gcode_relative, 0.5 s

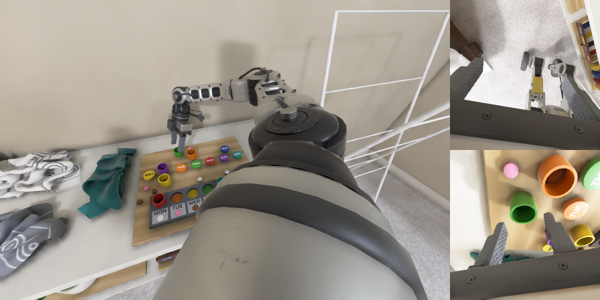R 457 -435 70, 15 31 -94, -90 44 0, 52. L 361 269 305, 0 0 -100, 0 -100 0, 110. Base. Head -66 43. Camera 73 -76 492, 30 -67 -68, -91 -41 0

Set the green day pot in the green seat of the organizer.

T1 G91 G1 X0.4 Y-0.6 Z-24.8
